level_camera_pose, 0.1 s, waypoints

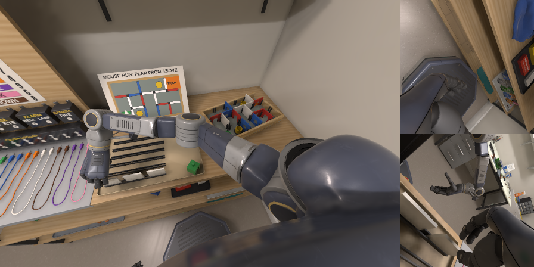R -371 518 181, -39 92 -9, 21 0 -98, 16, tips 15 31 125, 24 62 126, 6 62 126, -10 40 66, -22 39 59. L -254 780 -119, 87 14 47, 31 -90 -30, 96, tips 15 12 123, 21 -106 124, 4 -106 125, -13 -107 122, -28 -104 102. Base. Head -25 52. Camera 1466, 0 79 61, 100 0 0
R407629295461592491521500402016t500500500i500500500m500500500r500500500l500500500 L437695220587514547531410470096t500500500i500500500m500500500r500500500l500500500 B500500500 E500500

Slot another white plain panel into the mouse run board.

R407630295460591491521500402016 B500500501 E502499
